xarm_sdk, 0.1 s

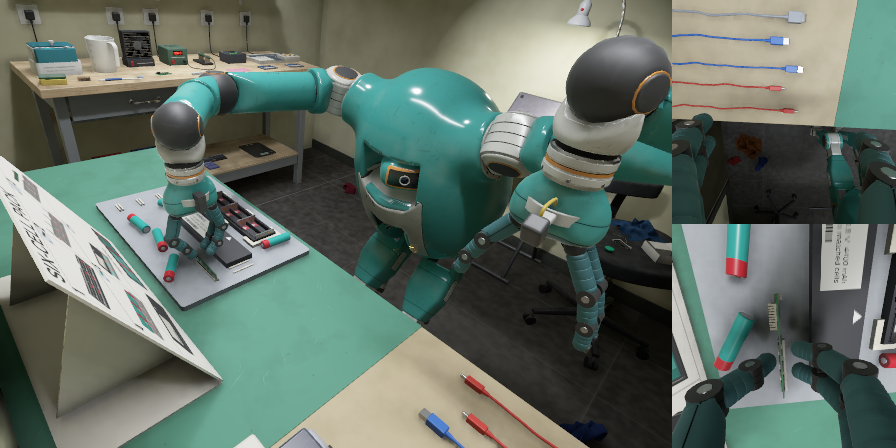R 583 -78 872, -7 0 -100, -100 1 7, 13, tips 0 -16 145, 12 15 147, -12 15 146. L 441 419 1037, 0 0 -100, 0 -100 0, 126, tips 0 75 145, 12 -74 147, -12 -74 147. Base. Camera 855 503 1324, -63 -58 -52, -72 69 10
right.set_servo_cartesian([582.9, -78.4, 871.5, 176.0, 0.0, -90.3])
right.set_gripper_position(90)
right.move_thumb(0.0, -15.9, 145.2)
right.move_index(11.5, 14.7, 146.7)
right.move_middle(-11.5, 14.6, 146.4)
left.set_servo_cartesian([441.4, 418.7, 1036.7, 180.0, 0.0, 0.0])
left.set_gripper_position(850)
left.move_thumb(0.0, 75.1, 145.4)
left.move_index(11.5, -74.1, 146.5)
left.move_middle(-11.5, -74.1, 146.5)
base.move(0.0, 0.0, 0.0)

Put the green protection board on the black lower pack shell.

right.set_servo_cartesian([583.0, -79.1, 870.2, 176.1, 0.0, -90.1])
right.set_gripper_position(92)
right.move_thumb(0.0, -15.3, 145.1)
right.move_index(11.5, 14.6, 146.6)
right.move_middle(-11.5, 14.5, 146.3)
